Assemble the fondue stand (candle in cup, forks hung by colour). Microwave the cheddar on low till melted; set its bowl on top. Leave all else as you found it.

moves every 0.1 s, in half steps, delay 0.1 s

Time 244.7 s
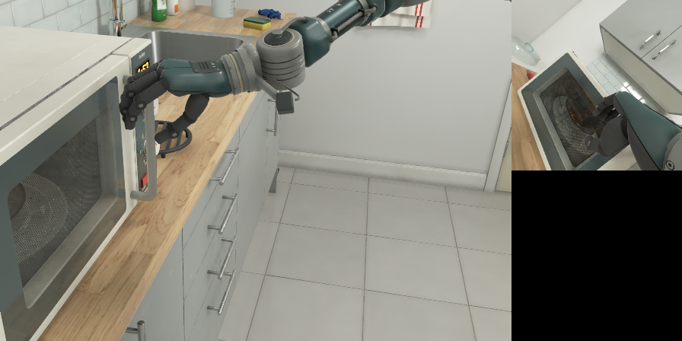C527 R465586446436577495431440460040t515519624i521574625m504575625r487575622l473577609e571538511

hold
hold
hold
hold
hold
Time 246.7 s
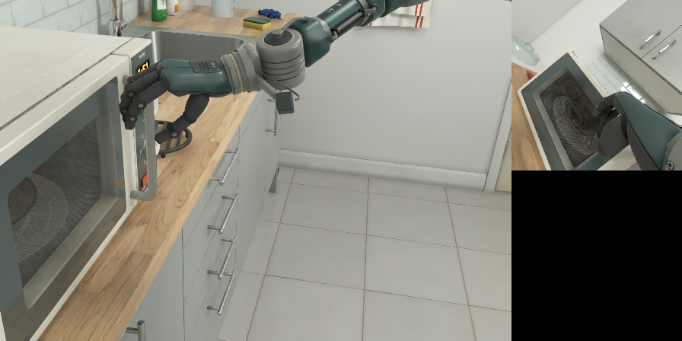C527 R465586446436577495431440460040t515519624i521574625m504575625r487575622l473577609e571538511

hold
hold
hold
hold
hold
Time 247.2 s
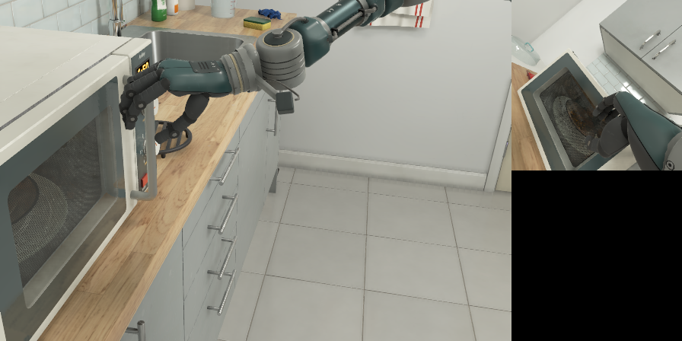C527 R465586446436577495431440460040t515519624i521574625m504575625r487575622l473577609e571538511

hold
hold
hold
hold
hold
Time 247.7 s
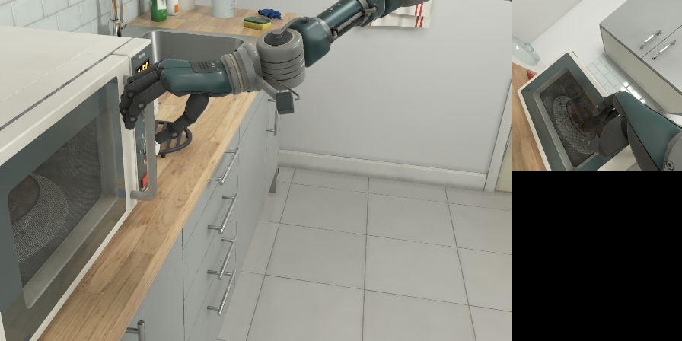C527 R465586446436577495431440460040t515519624i521574625m504575625r487575622l473577609e571538511

hold
hold
hold
hold
hold
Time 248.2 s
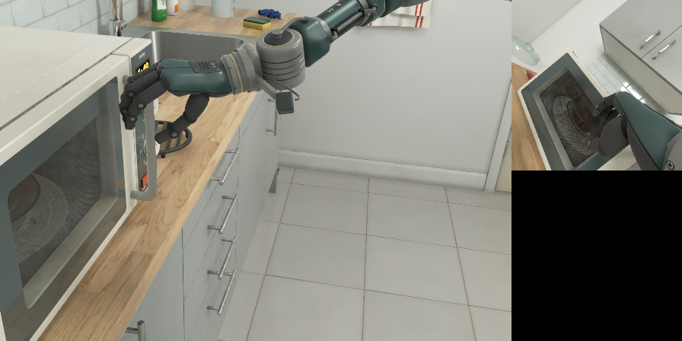C527 R465586446436577495431440460040t515519624i521574625m504575625r487575622l473577609e571538511

hold
hold
hold
hold
hold
